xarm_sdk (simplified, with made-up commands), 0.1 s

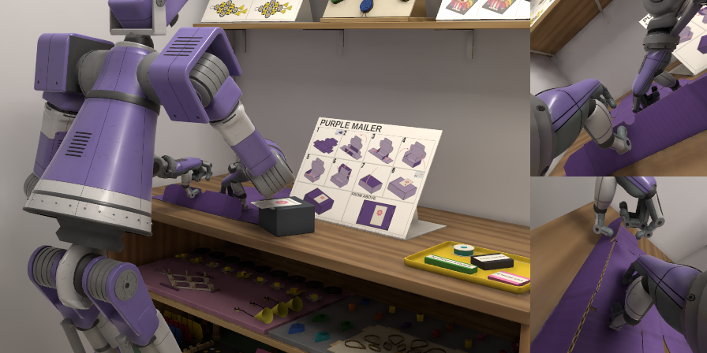R 514 44 -1, 9 -1 -100, 35 94 3, 25, tips 16 19 106, 16 76 108, 7 44 74, -10 40 66. L 486 135 61, 56 -10 -82, -81 14 -57, 26, tips 18 -18 106, 16 -75 107, 6 -43 74, -10 -40 66. Base. Camera -1251 -1174 524, 83 52 -19, 53 -85 0
right.set_servo_cartesian([513.7, 44.1, -1.1, 178.4, 5.1, 159.3])
right.set_gripper_position(225)
right.move_thumb(16.1, 19.2, 106.3)
right.move_index(16.2, 75.5, 107.6)
right.move_middle(6.6, 43.7, 74.3)
right.move_ring(-9.8, 40.5, 66.3)
left.set_servo_cartesian([485.9, 135.3, 60.9, -145.0, -0.1, -100.2])
left.set_gripper_position(233)
left.move_thumb(18.0, -18.1, 106.4)
left.move_index(16.3, -75.3, 107.5)
left.move_middle(6.3, -43.5, 74.4)
left.move_ring(-10.1, -40.3, 66.1)
base.move(0.0, 0.0, 0.0)

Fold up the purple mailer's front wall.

right.set_servo_cartesian([510.5, 42.0, -13.3, 179.2, 4.7, 159.5])
right.set_gripper_position(266)
right.move_thumb(17.1, 16.8, 108.7)
right.move_index(15.3, 78.4, 110.2)
right.move_middle(5.8, 43.3, 74.0)
right.move_ring(-10.5, 40.5, 66.4)
left.set_servo_cartesian([500.0, 133.4, 52.1, -145.0, -0.1, -100.3])
left.set_gripper_position(223)
left.move_thumb(16.1, -19.4, 105.8)
left.move_index(16.3, -74.6, 107.5)
left.move_middle(6.3, -43.5, 74.5)
left.move_ring(-10.1, -40.3, 66.2)
base.move(-0.2, 0.2, 0.0)
